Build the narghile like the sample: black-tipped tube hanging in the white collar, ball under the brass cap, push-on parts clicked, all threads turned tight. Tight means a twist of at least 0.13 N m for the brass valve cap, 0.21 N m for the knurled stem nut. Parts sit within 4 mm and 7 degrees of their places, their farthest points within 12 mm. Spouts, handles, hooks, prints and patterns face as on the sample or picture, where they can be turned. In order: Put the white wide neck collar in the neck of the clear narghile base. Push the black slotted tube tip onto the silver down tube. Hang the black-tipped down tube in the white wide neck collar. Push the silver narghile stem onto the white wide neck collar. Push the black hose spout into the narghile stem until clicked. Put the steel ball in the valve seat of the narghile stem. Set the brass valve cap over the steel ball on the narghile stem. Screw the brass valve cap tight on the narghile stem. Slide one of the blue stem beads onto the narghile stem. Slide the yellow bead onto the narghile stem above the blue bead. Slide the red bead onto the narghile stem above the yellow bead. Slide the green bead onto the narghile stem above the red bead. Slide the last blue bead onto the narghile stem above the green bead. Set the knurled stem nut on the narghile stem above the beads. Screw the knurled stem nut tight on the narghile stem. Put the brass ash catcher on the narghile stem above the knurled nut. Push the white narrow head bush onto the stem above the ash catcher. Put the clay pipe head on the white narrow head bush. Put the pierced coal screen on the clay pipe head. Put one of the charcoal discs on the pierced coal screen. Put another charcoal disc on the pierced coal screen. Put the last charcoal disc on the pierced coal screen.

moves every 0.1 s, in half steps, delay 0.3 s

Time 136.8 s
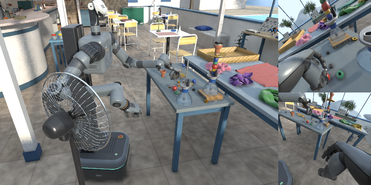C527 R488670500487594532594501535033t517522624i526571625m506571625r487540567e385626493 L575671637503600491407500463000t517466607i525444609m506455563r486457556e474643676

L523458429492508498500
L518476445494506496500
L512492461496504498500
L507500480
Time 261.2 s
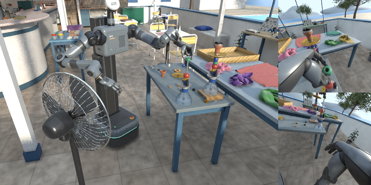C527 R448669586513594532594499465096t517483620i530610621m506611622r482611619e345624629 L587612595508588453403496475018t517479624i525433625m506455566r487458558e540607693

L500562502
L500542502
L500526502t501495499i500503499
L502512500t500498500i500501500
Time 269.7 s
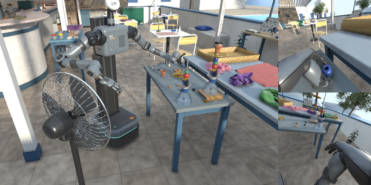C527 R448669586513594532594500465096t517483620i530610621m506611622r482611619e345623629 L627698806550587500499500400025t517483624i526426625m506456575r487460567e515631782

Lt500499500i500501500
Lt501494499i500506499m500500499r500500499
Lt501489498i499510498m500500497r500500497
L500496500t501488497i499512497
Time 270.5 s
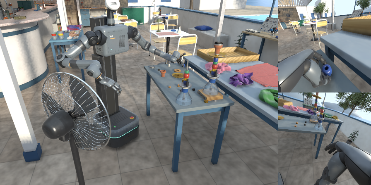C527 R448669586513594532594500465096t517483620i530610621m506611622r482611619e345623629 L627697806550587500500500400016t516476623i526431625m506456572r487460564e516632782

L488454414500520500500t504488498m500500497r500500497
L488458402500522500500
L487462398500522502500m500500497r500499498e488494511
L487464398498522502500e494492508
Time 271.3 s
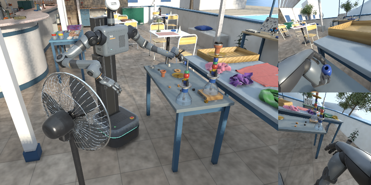C527 R448669586513594532594500465096t517483620i530610621m506611622r482611619e345623629 L623680780549587490479500402016t516476623i526431625m506456566r487459558e509628789

L485462401500522500500e516494495
L485460401498522500500e522492493
L484460403498522502500e524496489
L484460403500522502500e525498485
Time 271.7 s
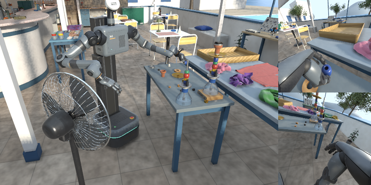C527 R448669586513594532594500465096t517483620i530610621m506611622r482611619e345623629 L619671755546587481461500408016t516476623i526431625m506455564r487458556e510628789

L484460403500522500500e529498481
L486460403498522500500e531498477
L484458403500522500500e533498474
L484458403500522500500e537496470
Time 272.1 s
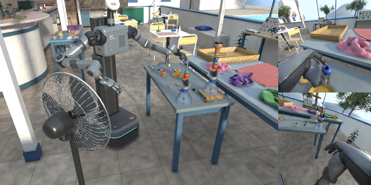C527 R448669586513594532594500465096t517483620i530610621m506611622r482611619e345624629 L615662733542587474447500415016t516476623i526431625m506455564r487458556e515627786

L484458403500522502500e539496466
L484456405498522502500e538496462
L484456405498524500500
L482456405500524500500
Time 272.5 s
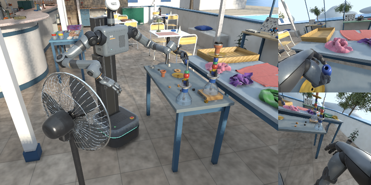C527 R448669586513594532594500465096t517483620i530610621m506611622r482611619e345624629 L612653711538587467433501425016t516476623i526431625m506455564r487458556e523626781

L482454405500522500500
L482454405500522500500
L482456405498522500500e537490442
L482454405498522500500e535486440
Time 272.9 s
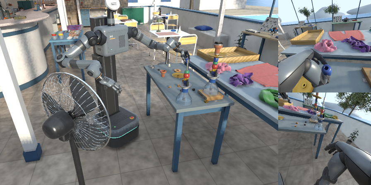C527 R448669586513594532594500465096t517483620i530610621m506611622r482611619e345624629 L608643690531587461422500438016t516476623i526431625m506455564r487458556e531625771

L482454405498522500500t505488497i499513496r500499500e533486436
L482452407500522500500
L482452407500522500500
L482452405498522500500
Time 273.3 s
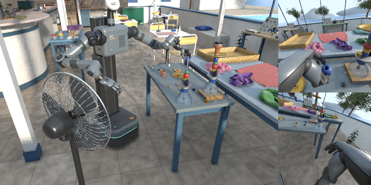C527 R448669586513594532594500465096t517483620i530610621m506611622r482611619e345623629 L603633669524587457412500452016t516476623i526431625m506455564r487458556e540623758

L480452405498522500500
L480450407500522500500t502487498
L478450407500522500500e515470429
L478450407498522500500e511466429
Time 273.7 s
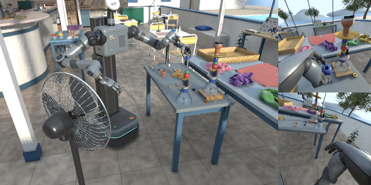C527 R448669586513594532594500465096t517483620i530610621m506611622r482611619e345623629 L599623647517587453406500467017t517476623i526431624m506455564r486457556e546620742

L480452409498522500500e507466430
L480454411498522500500e501468428
L480460417498518500500e497468434
L485468429498516500500
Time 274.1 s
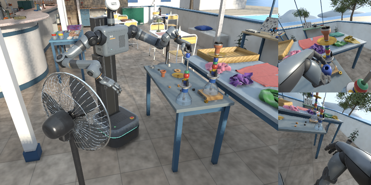C527 R448669586513594532594500465096t517483620i530610621m506611622r482611619e345623629 L594612627508587451401500483017t517477624i525431624m506455564r486457556e549614725

L490482448500512500500
L495494468500506500500
L499500486
L500500498498502500500
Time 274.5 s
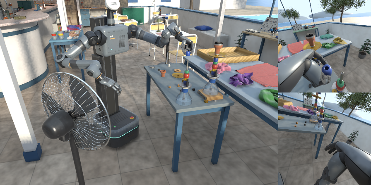C527 R448669586513594532594500465096t517483620i530610621m506611622r482611619e345623629 L589603608501587450400500498017t517476624i525431624m506455564r486457556e548606711

hold
hold
L500498500
hold
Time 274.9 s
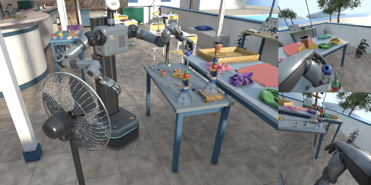C527 R448669586513594532594500465096t517483620i530610621m506611622r482611619e345624629 L588603604499587450400500501017t517476624i525431624m506455564r486457556e548605707

hold
L498500500
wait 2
L500500500
hold
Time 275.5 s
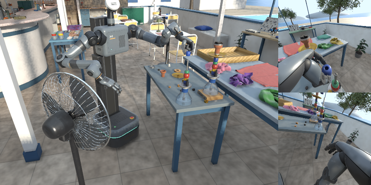C527 R448669586513594532594500465096t517483620i530610621m506611622r482611619e345624629 L588602604499587450400500501017t517476624i525431624m506455564r486457556e548605708

hold
L500500502
L500500504
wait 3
L499500484
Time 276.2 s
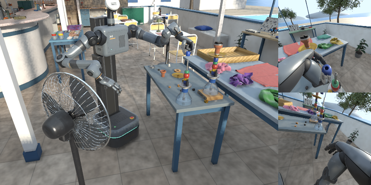C527 R448669586513594532594500465096t517483620i530610621m506611622r482611619e345624629 L588603604499587450400500501017t517476624i525431624m506455564r486457556e548605708

L499504470500500502500
L496510460502500502500
L496514460502500502500
L499518476
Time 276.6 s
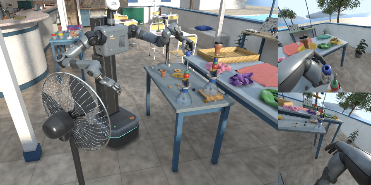C527 R448669586513594532594500465096t517483620i530610621m506611622r482611619e345624629 L588603602499587450400499501017t517476624i525431624m506455564r486457556e547605707

L500524494
L502534502
L500542502
L502560502
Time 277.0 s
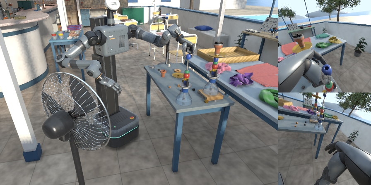C527 R448669586513594532594500465096t517483620i530610621m506611622r482611619e345624629 L587607595498587451400498501017t517476624i525431624m506455564r486457556e545603700

L502570500t501486497i499511498e497528516
L502566502e497524516
L502552502e496520510
L502536502
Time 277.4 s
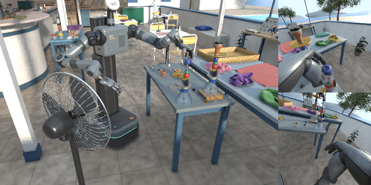C527 R448669586513594532594499465096t517483620i530610621m506611622r482611619e345624629 L587617595498587451400498501017t517477624i525432624m506455564r486457556e544608702

L502524502t503489498i500508498
L502512502t501496499i500503499
L502504502500498502500t500501500i500499500
Lt500501500i500499500
